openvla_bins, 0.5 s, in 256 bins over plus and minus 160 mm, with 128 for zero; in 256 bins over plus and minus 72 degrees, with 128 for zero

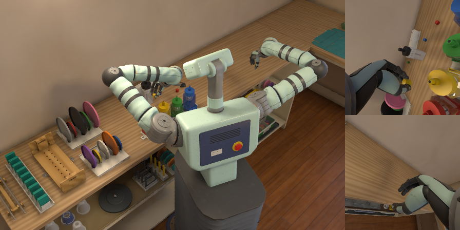R 452 -277 2006, 0 73 68, -23 -66 71, 30, tips 13 18 104, 20 61 105, 6 61 105. L -88 -102 1819, -35 79 50, 45 61 -65, 10, tips 13 -28 104, 21 -49 105, 6 -51 105. Base. Camera 1361, 0 -73 -68

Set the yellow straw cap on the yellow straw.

128 128 128 128 128 128 96 128 128 128 128 128 128 128 128 128 160 134 125 128 133 133 0 128 128 128 128 128 128 128 128 128 128 128 128
